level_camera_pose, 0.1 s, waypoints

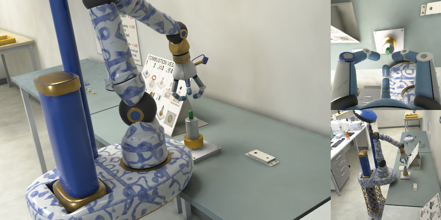R 31 495 1408, 9 98 15, -4 15 -99, 30, tips 0 -23 132, 20 11 133, -20 11 132. Base. Camera 715, -4 35 93, 99 12 0
R508624602509598515496515401030t500500500i500500500m500500500 B500500500

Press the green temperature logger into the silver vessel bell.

R509612604519593531499532405030i501501500m499500500
